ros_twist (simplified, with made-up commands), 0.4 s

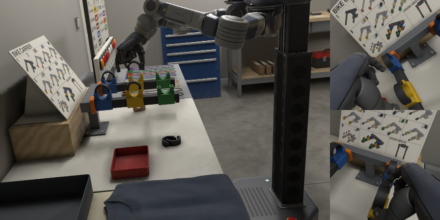R 603 34 246, -1 47 -88, 100 0 0, 33, tips 15 14 124, 15 79 125, 6 45 63, -10 43 56, -22 42 51. L 604 258 281, 0 0 -100, -100 -1 0, 51, tips 15 -2 125, 15 -92 125, 6 -43 74, -10 -41 66, -21 -39 59. Base. Camera 510 1534 560, -2 -94 -34, -100 5 -8

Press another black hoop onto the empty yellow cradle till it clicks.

right_twist: {linear: {x: -0.002, y: 0.005, z: -0.020}, angular: {x: 0.00, y: 0.00, z: 0.00}}
right_gripper: {position: 0.017}
right_thumb: {thumb_x: 0.000, thumb_y: 0.000, thumb_z: 0.000}
right_index: {index_x: 0.000, index_y: 0.000, index_z: 0.000}
right_middle: {middle_x: 0.000, middle_y: 0.000, middle_z: 0.000}
right_ring: {ring_x: 0.000, ring_y: 0.000, ring_z: 0.000}
right_little: {little_x: 0.000, little_y: 0.000, little_z: 0.000}
left_twist: {linear: {x: 0.000, y: -0.001, z: 0.000}, angular: {x: 0.00, y: 0.00, z: 0.00}}
left_gripper: {position: 0.051}
left_thumb: {thumb_x: 0.000, thumb_y: 0.000, thumb_z: 0.000}
left_index: {index_x: 0.000, index_y: 0.000, index_z: 0.000}
left_middle: {middle_x: 0.000, middle_y: 0.000, middle_z: 0.000}
left_ring: {ring_x: 0.000, ring_y: 0.000, ring_z: 0.000}
left_little: {little_x: 0.000, little_y: 0.000, little_z: 0.000}
cmd_vel: {linear: {x: 0.000, y: 0.000}, angular: {z: 0.000}}
